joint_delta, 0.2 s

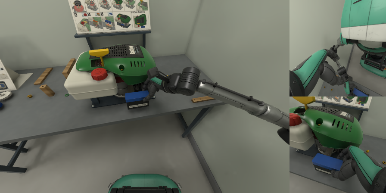R joints 70 47 -65 125 46 -61 76, 493 1 113, -2 49 -87, 99 15 6, 27, tips 16 17 124, 15 73 125, 7 45 63, -10 43 56, -22 41 51. L joints 138 20 -69 71 147 -103 -42, 352 -5 506, 0 0 -100, 54 84 0, 66, tips 15 -6 125, 24 -87 126, 7 -87 126, -10 -41 66, -21 -39 60. Torso joints 167. Base. Head 0 35. Camera 184 0 446, 66 0 -75, 0 -100 0

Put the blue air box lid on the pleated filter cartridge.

R510500510509514485501506t499497500i500505500m500498507r500497505l500499503 L500500500500500500500501t500500500m500500500l500500500 B500500500 E500500
